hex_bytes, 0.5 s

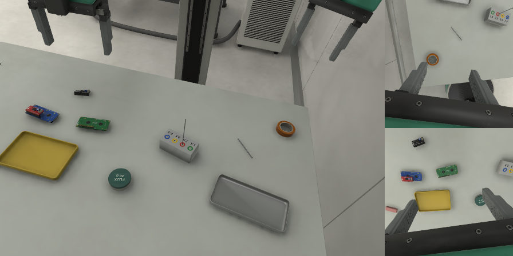R -198 306 484, 0 100 0, 99 0 -13, 110. L 285 272 496, -17 97 -16, -90 -9 43, 72. Camera 552, 8 74 67, 99 -10 0

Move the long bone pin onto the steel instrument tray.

8097FD802800800800000A54ACDB0C68BA74B627E7
